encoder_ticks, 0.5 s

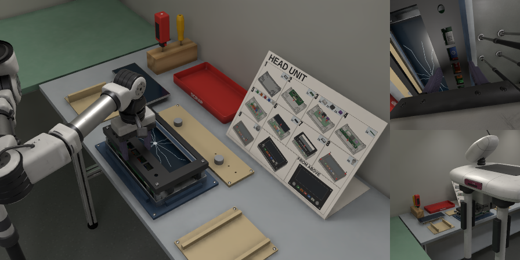R joints 109 92 -83 131 -83 94 -68, 502 -248 946, 0 0 -100, -100 0 0, 61. Torso joints 641. Base. Camera 99 -1079 1804, 45 61 -65, 81 -58 1
3289,3097,1107,3536,1099,3117,1273,61,641,0,0,2048

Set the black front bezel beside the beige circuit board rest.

3309,3106,1127,3449,1110,3136,1169,51,642,0,0,2048
